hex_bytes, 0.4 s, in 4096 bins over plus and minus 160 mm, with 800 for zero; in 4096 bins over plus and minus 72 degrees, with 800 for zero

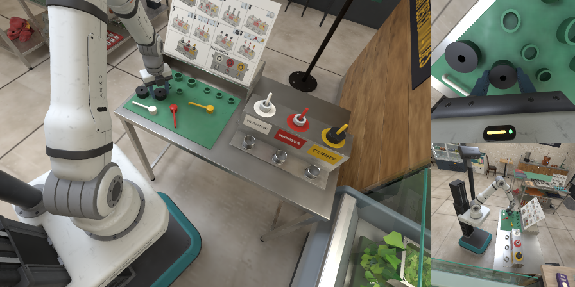R -180 661 641, 0 100 0, 86 0 51, 51. Base. Camera 687, 7 85 52, 100 -9 0

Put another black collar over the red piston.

7A58416228008008009F4800800800
